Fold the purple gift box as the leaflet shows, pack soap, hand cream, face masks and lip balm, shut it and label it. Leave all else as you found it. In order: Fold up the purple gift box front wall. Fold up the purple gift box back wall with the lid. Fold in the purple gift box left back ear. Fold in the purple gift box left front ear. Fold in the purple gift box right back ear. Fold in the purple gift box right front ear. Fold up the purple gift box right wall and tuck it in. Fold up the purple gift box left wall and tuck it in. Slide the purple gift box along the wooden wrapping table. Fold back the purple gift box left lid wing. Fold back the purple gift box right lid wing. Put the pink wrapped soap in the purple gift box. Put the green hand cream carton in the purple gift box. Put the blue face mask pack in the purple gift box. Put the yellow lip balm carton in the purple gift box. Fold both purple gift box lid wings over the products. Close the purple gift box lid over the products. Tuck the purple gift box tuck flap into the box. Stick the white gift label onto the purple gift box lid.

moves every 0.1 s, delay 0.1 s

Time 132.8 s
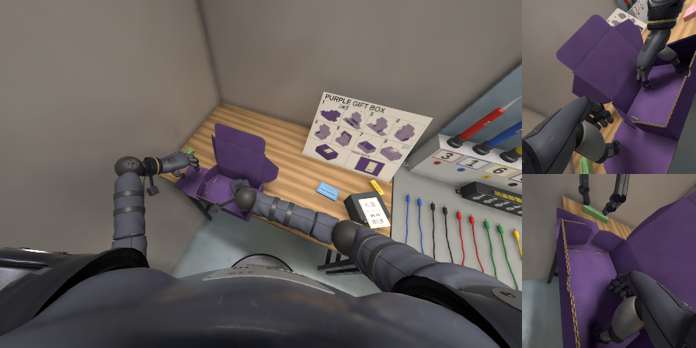C559 R477673330500600501461499592073t515503624i521590625m504591625r487591621l472591609e562618276 L429652349514598517424521439030t515476624i521431625m504430625r487430622l472427609e421624254 E505559

L508515515483474492500t500497500i500504500m500505500r500505500l500505500
Rm501503502 L516523511487473493500t500497500i500504500m500505500r500505500l500505500e522506500
L521521499492477497500i500504500m500505500r500505500l500505500e515506482
L524514488498482501500t500496500i500505500m500505500r500505500l500505500e508506467
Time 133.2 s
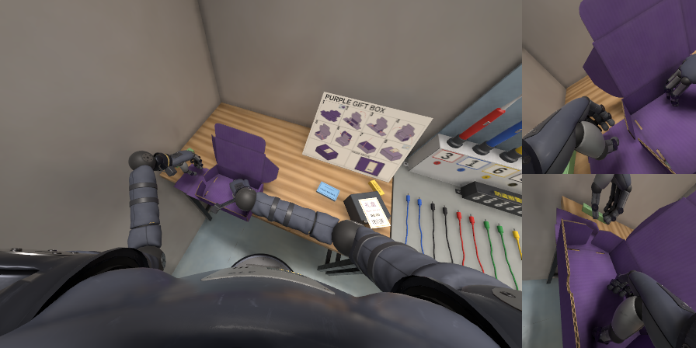C559 R477673330500600501461499592073t515502624i521590625m504591625r487591621l472591609e562618276 L434658355523597499457509410018t515470624i521436625m504437625r487437622l473434609e428625260 E505559

Rt500500501 L528507483505485503500t500496500i500504500m500505500r500505500l500505500e507505458
L530503483510487504500t500501500i500505500r500504500l500505500e510503453
L530502488518487504500t501496499i500502500e513500451
Rt500502500i500498500m501500500 L529504495525487504500t501487496i500507498m500503499e516498453
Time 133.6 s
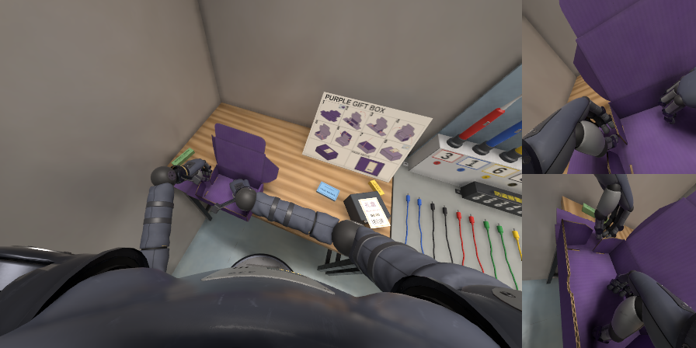C559 R477673330500600501461499592072t515503625i521590625m504591626r487591621l472591609e562618277 L445662349519598509479513403009t515466624i521441625m504443625r487443622l472440609e432627243 E505559

Rt500510500i500495501m500498500 L529505503528490503500t502478492i499510496m501505497e517498465
Rt501519499i500490500m500495499 L527505508526494503500t502478491i499511495m501506497e522499480
Rt501522499i500490500m500493500 L516504507516498502500t502485493
Rt501519499i500491500 L502502503503500500500t503488495m500503499
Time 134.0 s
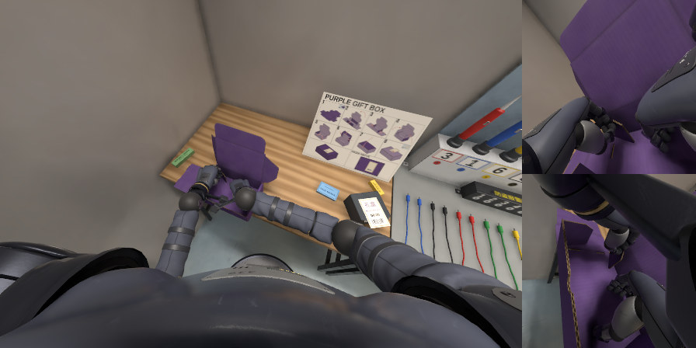C559 R477673330500600500461500592069t514505625i521588626m503591625r487591621l472591609e562618277 L458662350510587548492549413000t515454621i520446624m505447623r487444622l472442609e440626228 E505559

Rt501511499i500496500m500499500 L484499498486504498500t500508504i501498502m499496502e464498511
Rt501504500i500499500m500501500 L469497496472508496500t500507503i501498501m499497502e431492528
Rt501498500i500501500m500502500 L461497502467512496500t500508503i501498501m500497502
Rt501496500 L459497509471515496500t500509501i500494500m500495500r500496500l500495500
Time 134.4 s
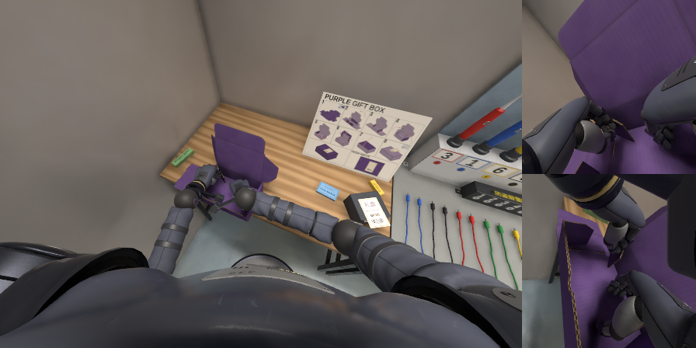C559 R477673330500600500460500592056t514514624i521586625m504586625r487591621l472591609e561618277 L452662349514594532488534407000t515459623i521445625m504445625r487444622l472442609e426625233 E505559

Rt501494500i500502500m500503500 L456495509485515495500t500506501i500495500m500495500r500495500
Rt501494500i501504500 L454491504500511495500t500504500e456473507
Rt501494500 L454491493513508496500t500508500i500493500m500492500r500492500l500492500e470479480
L457494484521506497500t500505500i500496500m500496500r500496500l500496500e479483463
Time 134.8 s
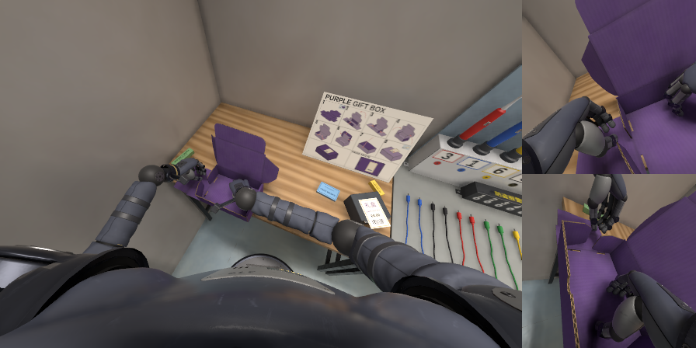C559 R477673329499600500460500592059t514512624i521584625m504588625r487591621l472591609e562618276 L435660349524597506470514406011t515466624i521440625m504440625r487439622l472437609e399613246 E505559

Ri500505500 L460497482523503498500t500508500i500492500m500492500r500493500l500493500e493490460
Rt501493500 L464499483523502499500t500510500i500490500m500490500r500490500l500491500e512503464
Ri500505500 L467501484522501500500l500491500e534518471
Rt501492501 L468509485522499499500e549529484
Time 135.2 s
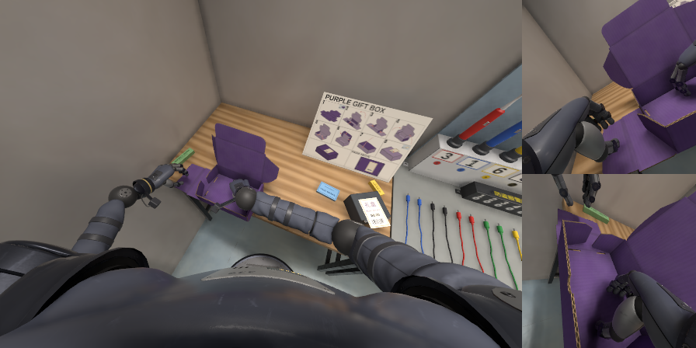C559 R477673330500600500460500592059t514512624i521584625m504589625r487591621l472591609e562618277 L417657343528589536465544417030t515475624i521431625m504431625r487430622l472428609e397609231 E505559

L469526489521496496500e553531504
L475532494518494495500e541524517
Rm500501501 L488520498510496497500
L497507500
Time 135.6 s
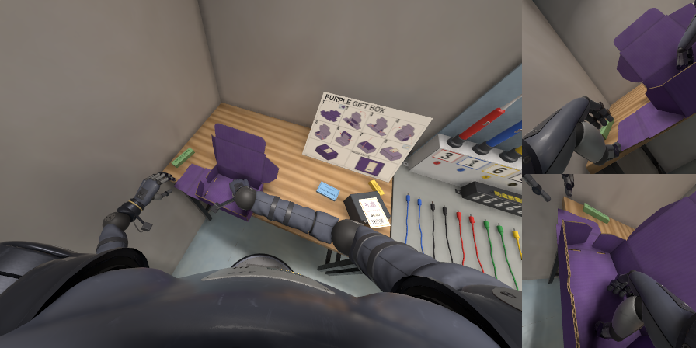C559 R477673330500600499460500592062t515511625i521587625m504589625r487591621l472591609e562618277 L404665339529572563472569434040t515481624i521426625m504426625r487425622l472423609e416621230 E505559

R504511497
hold
hold
hold
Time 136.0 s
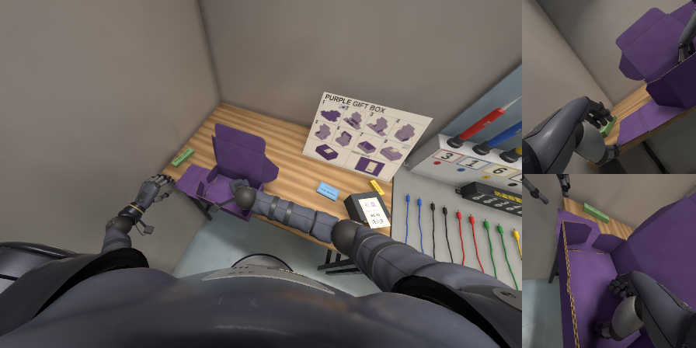C559 R477673330500600500460500592063t515511625i521589625m504588625r487591621l472591609e562618277 L403666339529571565473571435040t515481624i521426625m504426625r487425622l472423609e418622231 E505559

hold
hold
L501500500
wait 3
L509492500485507497500t500507500i500494500m500493500r500494500l500494500
